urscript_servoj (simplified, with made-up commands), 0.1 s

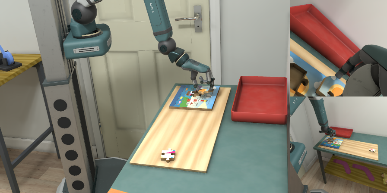R joints 29 49 119 -36 -1, 542 -252 61, 17 -11 -98, 86 -46 20, 25, tips 15 18 124, 15 72 125, 7 43 70. Torso joints 701. Camera 304 -1659 699, -1 91 -42, 99 -4 -10
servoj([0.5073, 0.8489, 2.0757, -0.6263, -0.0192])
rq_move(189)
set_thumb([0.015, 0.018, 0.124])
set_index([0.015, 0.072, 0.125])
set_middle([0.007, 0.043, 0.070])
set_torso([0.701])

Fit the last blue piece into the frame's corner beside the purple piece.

servoj([0.4097, 0.8575, 2.0015, -0.4328, -0.0276])
rq_move(228)
set_thumb([0.015, 0.022, 0.124])
set_index([0.015, 0.069, 0.125])
